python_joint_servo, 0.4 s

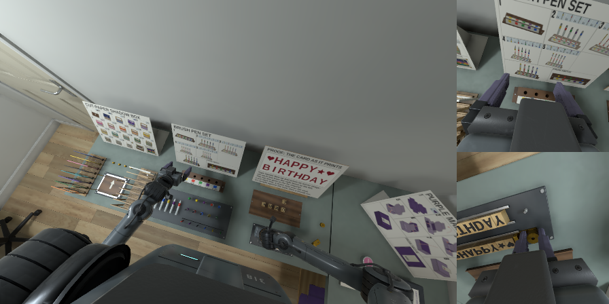R joints 13 45 -94 96 -16 -50 -70, 106 -205 29, 0 0 -100, 8 100 0, 24. L joints -46 22 -1 123 1 -35 21, 312 300 229, 67 0 -74, 0 -100 0, 94. Torso joints 782. Base. Camera 210 14 1006, 30 8 -95, 26 -97 0
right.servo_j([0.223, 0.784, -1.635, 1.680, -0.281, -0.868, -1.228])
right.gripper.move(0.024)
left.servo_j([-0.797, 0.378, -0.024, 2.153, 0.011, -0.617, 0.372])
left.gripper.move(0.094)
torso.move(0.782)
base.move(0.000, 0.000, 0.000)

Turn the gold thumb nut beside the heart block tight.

right.servo_j([-0.035, 0.778, -1.306, 1.681, -0.246, -0.899, -0.556])
right.gripper.move(0.015)
left.servo_j([-0.796, 0.377, -0.025, 2.152, 0.012, -0.617, 0.370])
